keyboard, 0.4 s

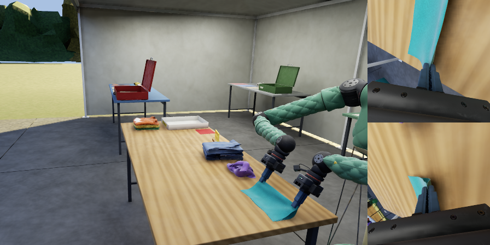R 400 592 1187, -49 85 -16, 81 52 26, 2. L 473 592 970, -50 85 -15, 81 52 25, 2. Base. Camera 644, 1 25 97, 100 -3 0

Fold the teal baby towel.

R> d22 f19 w7 k2 j6 x2 L> d21 f19 w7 k2 j5 x2
